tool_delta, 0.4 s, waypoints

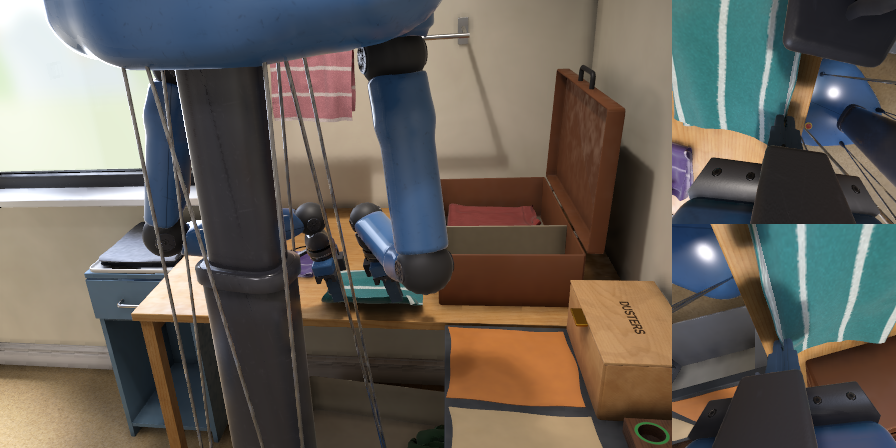R 92 706 1228, 27 96 9, 16 -14 98, 2. L -47 707 1251, 22 97 10, -16 14 -98, 3. Base. Camera 1516, -3 38 92, 100 8 0

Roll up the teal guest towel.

R501498504500500500501 L500509501496499499501 B500500500
